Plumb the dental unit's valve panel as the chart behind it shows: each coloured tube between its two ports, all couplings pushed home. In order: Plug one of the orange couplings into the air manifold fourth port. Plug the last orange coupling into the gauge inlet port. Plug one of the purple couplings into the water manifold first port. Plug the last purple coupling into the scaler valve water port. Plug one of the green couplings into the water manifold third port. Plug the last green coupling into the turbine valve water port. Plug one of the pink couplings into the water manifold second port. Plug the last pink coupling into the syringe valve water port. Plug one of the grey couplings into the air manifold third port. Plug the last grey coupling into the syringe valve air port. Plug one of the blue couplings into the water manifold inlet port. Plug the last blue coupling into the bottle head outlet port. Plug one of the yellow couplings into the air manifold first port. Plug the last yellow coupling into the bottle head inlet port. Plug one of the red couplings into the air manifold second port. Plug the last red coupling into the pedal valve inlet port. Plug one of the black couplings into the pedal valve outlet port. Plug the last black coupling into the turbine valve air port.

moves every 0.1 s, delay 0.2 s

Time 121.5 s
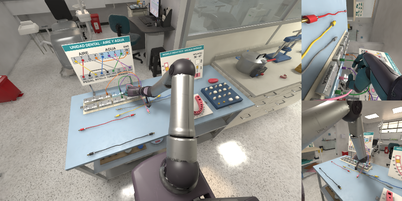C550 R464671412458566563409476465012t517528606i518567608m506544574r490540566l479539559e534569346

R538495478460483485500
R538498478463484479500
R537501479465485475500
R534506481468487471500
R530510483471489469500
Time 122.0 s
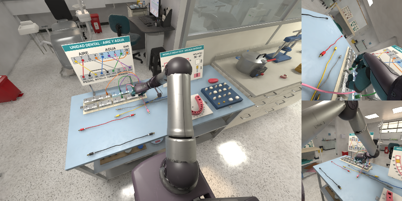C550 R479669401463592509413469462013t517527606i518567608m506544574r490540566l479539559e526571346

R525515485474491469500
R520517487478493471500
R515521489482495474500e478536512
R512524491486496478500
R509525492490498485500
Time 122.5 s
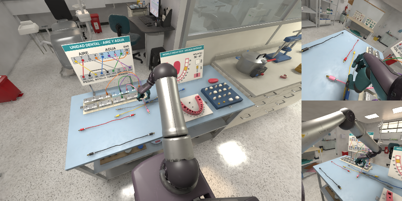C550 R491675393503595470410490458013t517527606i518567608m506544574r490540566l479539559e515582351

R507523494494499492500
R504517496
hold
hold
hold
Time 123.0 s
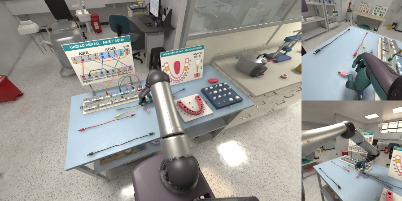C550 R495683391520589459410500456013t517527606i518567608m506544574r490540566l479539559e512591353

R501501498t500501500i500498500
R503506494502499500500i500498499
R505512490504499501500t501505499i501495498m500500498r500500499l500500499
R507518487506499503500t500501499i500498499m499500500r499500500l500500501
R507521486507499504500t500505498i500495498m500500498r500500499l500500499
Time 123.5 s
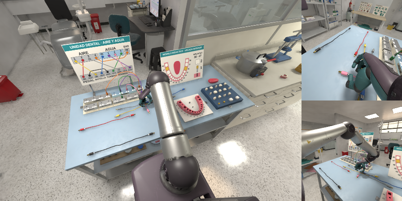C550 R496686389520590461411500455010t517529606i518564607m506544574r490540566l479539559e512590353

R507521487506499503500t500499500i500499500m500500501r500500501l500500501
R505519490t501504499i501496499m500500499r500500498l500500498
R503515494t500499501i500500501m500500501r500500501l500500501
R502512497501500500500i500502501m500500501
R501507499i499503502
